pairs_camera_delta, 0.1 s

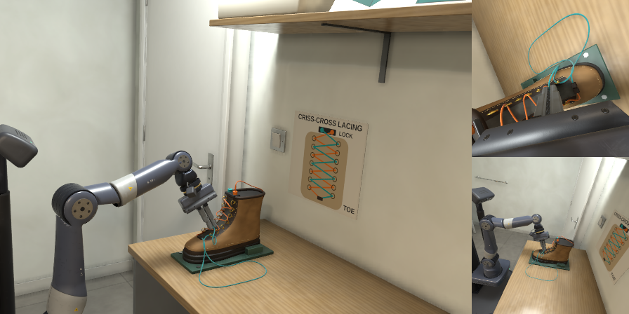R -78 215 1429, 45 88 14, -82 48 -31, 4. Base. Camera 642, 6 -98 -21

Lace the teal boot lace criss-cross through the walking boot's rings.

position x=+0 y=+1 z=+3 rotation rx=+0.0 ry=-0.5 rz=-0.1 grip=-4 | base forward=+0 left=+0 turn_left=+0.0
